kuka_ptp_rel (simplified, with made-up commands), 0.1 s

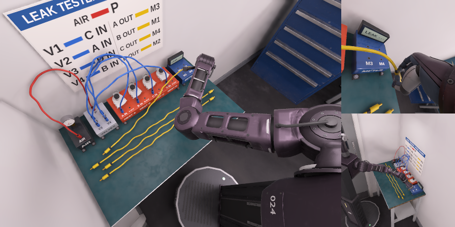R joints 52 6 92 95 -47 -52 -18, 291 -598 905, -11 -11 -99, 9 -99 10, 1, tips 14 29 90, 16 49 92, 6 36 54, -8 34 49, -17 31 47. Torso joints 747. Base. Camera 353 -13 1525, 5 -45 -89, -98 -19 4

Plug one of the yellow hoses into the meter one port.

PTP_REL {A1 1.07, A2 0.25, A3 0.91, A4 -0.39, A5 0.13, A6 0.87, A7 2.79}
GRIP(0.0)
